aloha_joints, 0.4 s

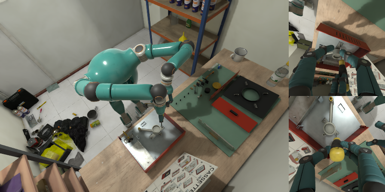R joints 150 30 -112 61 -42 87 87, 538 27 204, -1 0 -100, -81 59 1, 22, tips 0 -21 144, 12 17 146, -12 20 146. L joints 110 70 -57 113 -76 83 98, 473 101 167, 17 -32 -93, 90 44 2, 42, tips 0 15 146, 12 -15 147, -12 -74 146. Torso joints 411. Base. Camera 836 -186 972, -50 24 -83, 60 79 -13
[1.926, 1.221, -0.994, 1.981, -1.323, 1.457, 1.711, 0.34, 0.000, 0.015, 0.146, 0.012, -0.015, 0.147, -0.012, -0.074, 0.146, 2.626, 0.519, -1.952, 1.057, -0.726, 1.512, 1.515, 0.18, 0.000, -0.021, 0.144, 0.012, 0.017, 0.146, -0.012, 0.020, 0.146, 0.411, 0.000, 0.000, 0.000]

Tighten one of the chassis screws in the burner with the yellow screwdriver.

[1.928, 1.221, -0.994, 1.980, -1.323, 1.458, 1.711, 0.34, 0.000, 0.015, 0.146, 0.012, -0.014, 0.147, -0.012, -0.074, 0.146, 2.558, 0.530, -1.814, 1.031, -0.841, 1.581, 0.681, 0.06, 0.000, 0.014, 0.125, 0.012, -0.014, 0.130, -0.012, -0.013, 0.128, 0.410, 0.000, 0.000, 0.000]
